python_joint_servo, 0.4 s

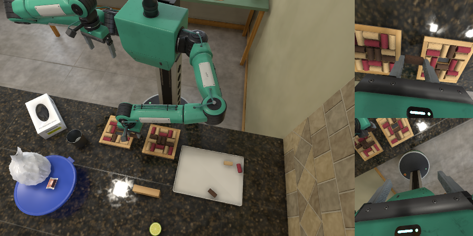R joints 123 34 -75 118 -49 104 -81, 355 -99 436, 0 0 -100, -10 -99 0, 110. L joints 91 31 -96 104 88 -84 80, 556 92 112, 2 0 -100, 11 -99 0, 44. Torso joints 707. Base. Camera 886 453 1049, -47 -17 -87, -36 93 0
right.servo_j([2.142, 0.588, -1.302, 2.061, -0.857, 1.814, -1.405])
right.gripper.move(0.110)
left.servo_j([1.589, 0.541, -1.675, 1.822, 1.542, -1.470, 1.392])
left.gripper.move(0.044)
torso.move(0.707)
base.move(0.000, 0.000, 0.000)

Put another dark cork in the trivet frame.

right.servo_j([2.144, 0.587, -1.301, 2.057, -0.854, 1.816, -1.406])
left.servo_j([1.569, 0.330, -1.683, 1.718, 1.531, -1.447, 1.545])
left.gripper.move(0.040)
torso.move(0.705)
